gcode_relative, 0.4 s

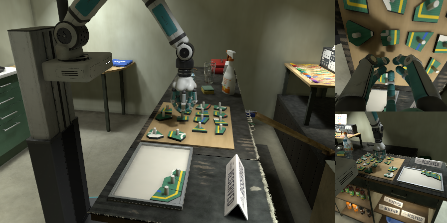R 562 -39 91, 0 -1 -100, 62 -79 0, 24, tips 0 -20 146, 19 -7 146, 12 16 146, -12 16 146, -19 -6 146. Base. Camera 614 -1094 505, -11 92 -38, 99 12 0

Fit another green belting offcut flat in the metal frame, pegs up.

G91 G1 X-1.7 Y94.9 Z-1.5 A0.3 B-0.2 C-5.1 S24.3
